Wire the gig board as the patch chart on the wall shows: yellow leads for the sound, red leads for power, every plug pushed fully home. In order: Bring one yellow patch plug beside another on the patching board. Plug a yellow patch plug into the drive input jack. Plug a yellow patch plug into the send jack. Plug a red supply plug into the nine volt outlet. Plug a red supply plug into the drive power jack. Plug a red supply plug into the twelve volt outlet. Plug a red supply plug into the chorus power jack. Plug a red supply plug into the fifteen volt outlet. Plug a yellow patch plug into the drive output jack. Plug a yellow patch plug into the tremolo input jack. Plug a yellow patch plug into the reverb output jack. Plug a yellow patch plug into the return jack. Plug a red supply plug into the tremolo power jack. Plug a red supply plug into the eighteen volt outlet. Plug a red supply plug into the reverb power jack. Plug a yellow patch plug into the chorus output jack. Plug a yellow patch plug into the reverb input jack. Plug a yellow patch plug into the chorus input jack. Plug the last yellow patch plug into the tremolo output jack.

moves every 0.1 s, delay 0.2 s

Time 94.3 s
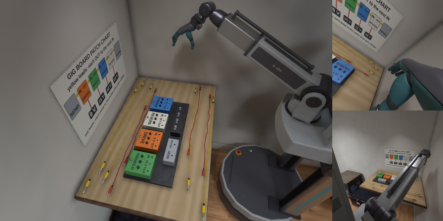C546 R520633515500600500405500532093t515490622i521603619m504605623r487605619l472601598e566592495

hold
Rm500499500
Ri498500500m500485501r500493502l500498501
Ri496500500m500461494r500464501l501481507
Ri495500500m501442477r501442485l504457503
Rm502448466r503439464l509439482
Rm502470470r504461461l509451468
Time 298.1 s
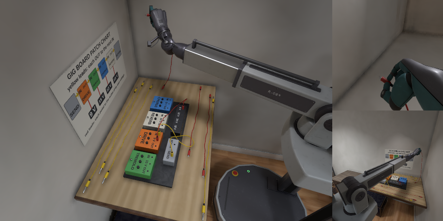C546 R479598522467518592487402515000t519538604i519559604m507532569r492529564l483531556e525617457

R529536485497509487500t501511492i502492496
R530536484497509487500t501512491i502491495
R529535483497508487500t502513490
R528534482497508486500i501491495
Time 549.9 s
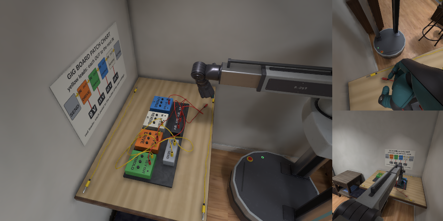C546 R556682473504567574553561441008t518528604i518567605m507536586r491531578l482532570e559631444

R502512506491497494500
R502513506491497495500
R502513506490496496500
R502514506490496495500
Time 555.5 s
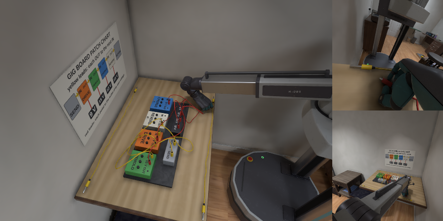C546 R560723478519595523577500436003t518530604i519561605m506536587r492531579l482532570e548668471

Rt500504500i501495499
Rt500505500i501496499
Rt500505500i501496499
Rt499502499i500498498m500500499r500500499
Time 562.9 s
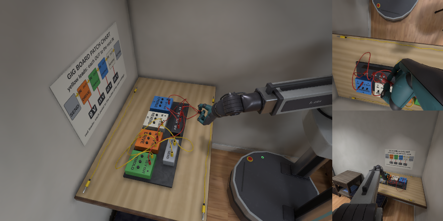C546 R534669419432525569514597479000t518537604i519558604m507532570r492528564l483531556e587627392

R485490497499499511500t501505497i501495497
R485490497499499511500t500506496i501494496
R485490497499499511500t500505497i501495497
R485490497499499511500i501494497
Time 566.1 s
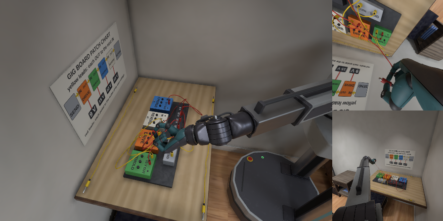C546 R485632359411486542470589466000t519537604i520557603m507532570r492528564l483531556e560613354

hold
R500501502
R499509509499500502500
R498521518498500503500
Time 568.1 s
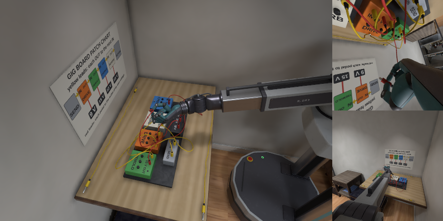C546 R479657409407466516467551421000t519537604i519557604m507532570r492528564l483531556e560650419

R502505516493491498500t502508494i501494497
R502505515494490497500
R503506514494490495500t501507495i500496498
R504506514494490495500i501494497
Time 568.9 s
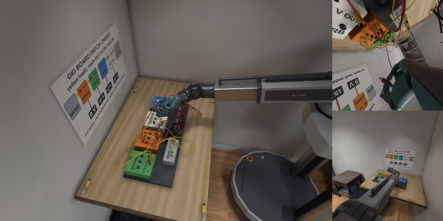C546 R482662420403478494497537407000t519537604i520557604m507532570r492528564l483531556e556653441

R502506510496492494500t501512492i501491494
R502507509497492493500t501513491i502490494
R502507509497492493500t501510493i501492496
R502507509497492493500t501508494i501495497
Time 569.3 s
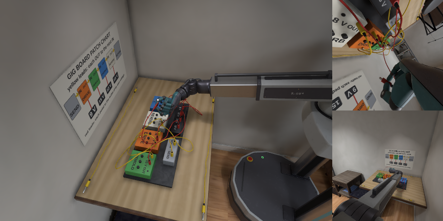C546 R483665423402486483512532406000t519537604i519557604m507532570r492528564l483531556e552653449

R502507508497492492500
R501507508497492492500t501507495i501496498
R501507508498493492500i501495498
R502507508498493492500
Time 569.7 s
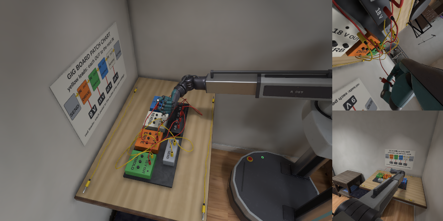C546 R484669426404496472526526407000t519537604i519557604m507532570r492528564l483531556e548654456

R502509508498493491500
R502511509498492490500
R502512509498492489500
R502512509498493490500t501508495i501494497
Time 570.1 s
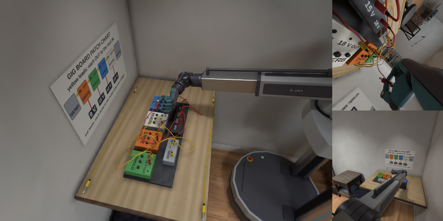C546 R485673429408507462538519410000t519537604i519557604m507532570r492528564l483531556e543654463

R503516508498494490500t501507495i501495497
R504521508499495490500
R505524508499496491500
R505525509498496491500
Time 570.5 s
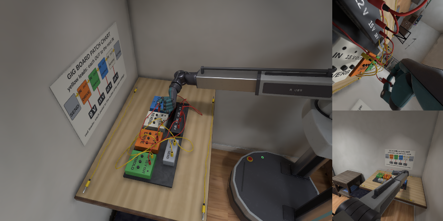C546 R487680432413519454549511413000t519537604i519557604m507532570r492528564l483531556e538658468

R504527507498497491500
R503529505498498492500
R502526502498499495500
R501519501499499497500
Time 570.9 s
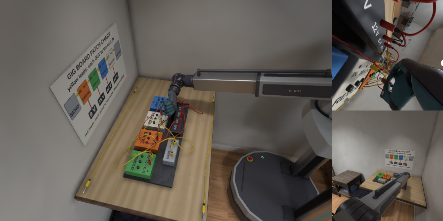C546 R489692434418528450553502415000t519537604i519557604m507532570r492528564l483531556e536666472

R501511500
hold
hold
hold
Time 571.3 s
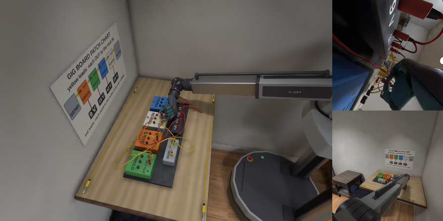C546 R490698434420530449554500416000t519537604i519557604m507532570r492528564l483531556e535671473

hold
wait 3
R504502502500501503500
R508504503500502506500
R507503503500501505500
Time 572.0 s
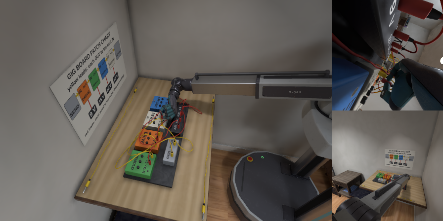C546 R490698434419530449554500416000t519537604i519557604m507532570r492528564l483531556e536672473

hold
hold
hold
R500500500501500501500
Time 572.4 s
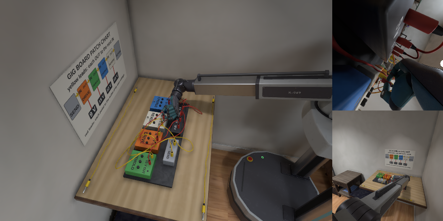C546 R492699435417525450553503415000t519537604i519557604m507532570r492528564l483531556e539673473

R500501500502500502500
R500502501502500502500
R500502501
R500502501
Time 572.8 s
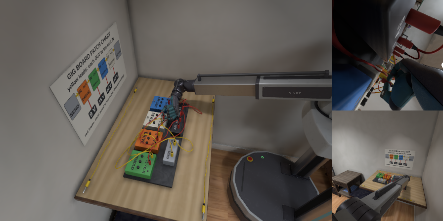C546 R492699435417525450552506415000t519537604i519557604m507532570r492528564l483531556e539673473

R500502500
hold
R500501500
R500501501
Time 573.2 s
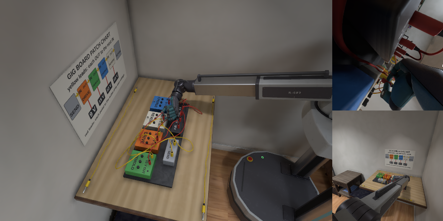C546 R492700435417525450552506415000t519537604i519557604m507532570r492528564l483531556e539674473

R500502501
hold
R500502500
hold
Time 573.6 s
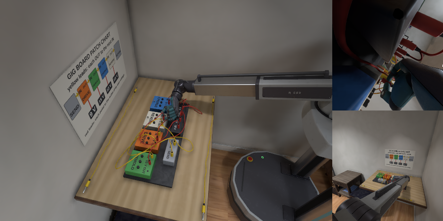C546 R492701435417525450552506415000t519537604i519557604m507532570r492528564l483531556e539674473

R499502501t500507495
R499502501t500508494i501493496
R500500501t500510494i501492496
hold
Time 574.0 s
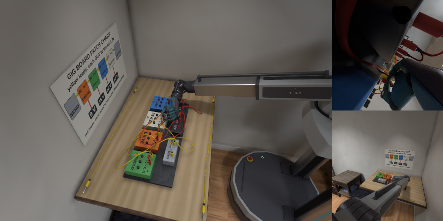C546 R492701435417525450552506415000t518537604i519557604m507532570r492528564l483531556e539675473

hold
hold
hold
Rt501509494
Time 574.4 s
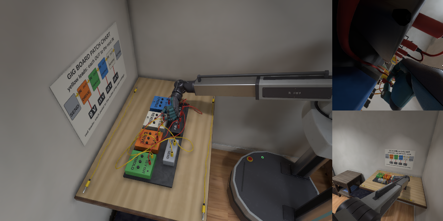C546 R492701435417525450552506415000t518537604i519557604m507532570r492528564l483531556e539675473

R500501500t500508495i502492494
R500502500i502491494
R499503501t500509495
R499505501t501511493i502489493
R499506501t501513492i502488492
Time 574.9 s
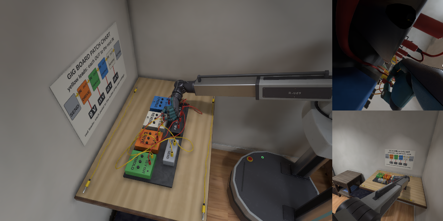C546 R492701435417524450552506415000t518537604i519557603m507532570r492528564l483531556e539675473

R499506501t502515490i503486490
R499507501t502517489i503485489
R499507501t503519487i503483487
R499508501t504519486
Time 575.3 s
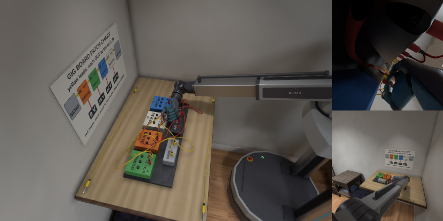C546 R492702435417524450552506415000t516537604i519557603m507532570r492528564l483531556e539676473

R499508501
R499507501
R499508501
R499508501
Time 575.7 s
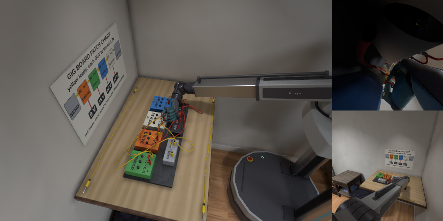C546 R492704435417524450552506415000t515537605i519557603m507532570r492528564l483531556e539677473

hold
hold
R499503501
R499500501
hold
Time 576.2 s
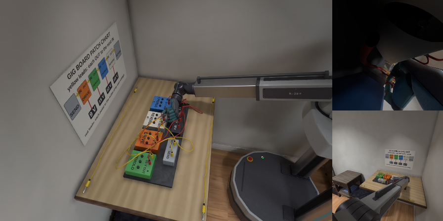C546 R492704435417525450552506415000t514537605i519557603m507532570r492528564l483531556e539678473

R499500501
hold
hold
Rt505517489i504485489m500500501r500501500l500500502
Rt503508494i501494495m500501507r500501505
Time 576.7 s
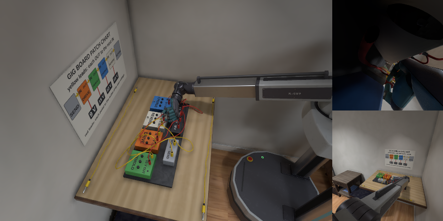C546 R492704435417525450552506415000t515537605i519557603m507532570r492528564l483531556e539677473

Rt502497499i499506500m500503514r500501506l500500509
Rt502492500i498510502r499502511l499501512
Rt501491501i498511503m500502506
Rt501492502m500501503r499502506
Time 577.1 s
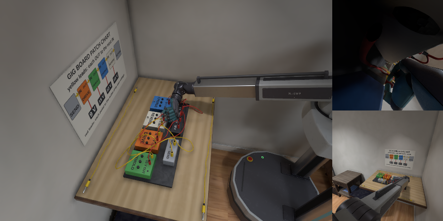C546 R492704435417525450552506415000t517535604i519561603m507534582r492530572l483531564e539677473

Rt501497500i500502501m500501503
Rr500500501l501501502
Rt500501499i500499500
hold
Rl500500501
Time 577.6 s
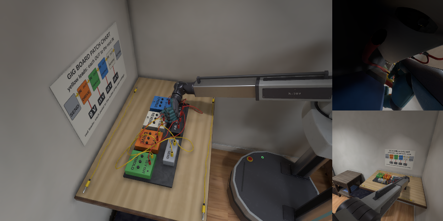C546 R492704435417525450552506415007t518529604i518567606m507536586r491531579l482532570e539677473

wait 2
R501492502500500501500t500498500i500501500
R501483503501501502500
R503472505501502503500
R504463507501503504500
R506454506499506504500
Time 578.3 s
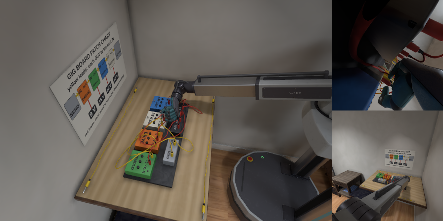C546 R492699436416523451552508415009t518527604i518568606m507536586r491531579l482532570e541672473

R507451502496509503500
R506457496494510502500
R503468493493509500500
R501474491493508500500
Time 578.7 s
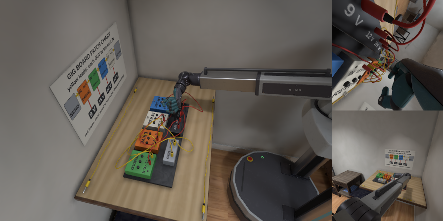C546 R494680437410518459542508410010t518527604i518568606m507536586r491531579l482532570e549657471

R501477491494507500500
R501485494496505501500
R500494498498502501500
hold
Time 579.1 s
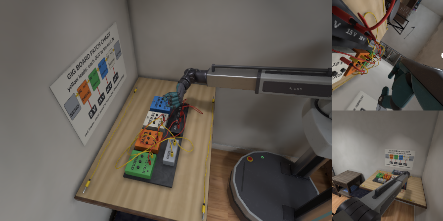C546 R495669434407516468532500405010t518527604i518568606m507536586r491531579l482532570e554652465

hold
hold
hold
hold
